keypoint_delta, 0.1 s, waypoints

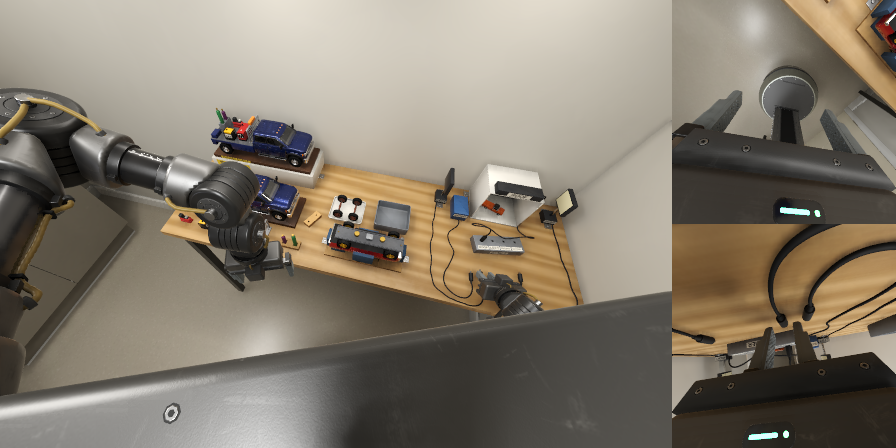R 486 784 296, 10 67 74, -99 0 13, 26. L -171 586 225, 0 100 0, 99 0 14, 110. Base. Camera 812, 0 85 53, 100 0 0

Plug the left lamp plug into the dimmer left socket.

R501512502498500500498500500 L500500501 B500500500
